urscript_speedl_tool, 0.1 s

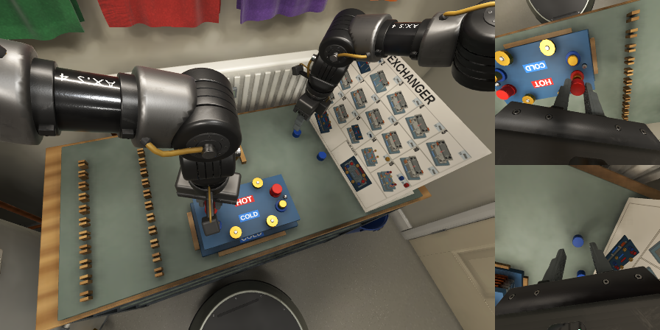R 234 552 466, 0 100 0, 66 0 75, 46. L -25 499 174, 0 100 0, -99 0 11, 25. Base. Camera 638, 10 87 48, 99 -12 0

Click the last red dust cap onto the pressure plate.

speedl(in_tool([0.000, 0.000, 0.000, 0.00, 0.00, 0.00]), a=5) # right
rq_move(149) # right
speedl(in_tool([0.005, -0.006, 0.052, 0.00, 0.00, 0.00]), a=5) # left
rq_move(255) # left
set_base([0.000, 0.000, 0.00])
